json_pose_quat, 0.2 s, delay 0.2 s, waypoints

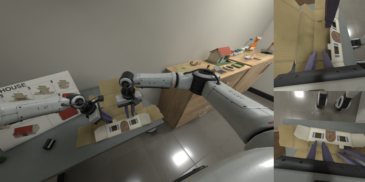R 481 -115 62, 0 -1 -100, 2 100 -1, 21. L 521 7 19, 5 -44 -89, -99 -11 0, 26. Base. Camera 147 -31 540, 72 -28 -64, -36 -93 0
{"right": {"position": [0.481, -0.115, 0.062], "rotation": [0.002, -0.008, -1.000, 0.003], "gripper": 0.021}, "left": {"position": [0.521, 0.007, 0.019], "rotation": [0.152, 0.726, -0.648, 0.172], "gripper": 0.026}, "base": [0.000, 0.000, 0.000]}

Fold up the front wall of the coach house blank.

{"right": {"position": [0.484, -0.114, 0.057], "rotation": [-0.002, -0.013, -1.000, 0.001], "gripper": 0.015}, "left": {"position": [0.518, 0.007, 0.008], "rotation": [0.153, 0.726, -0.649, 0.167]}}
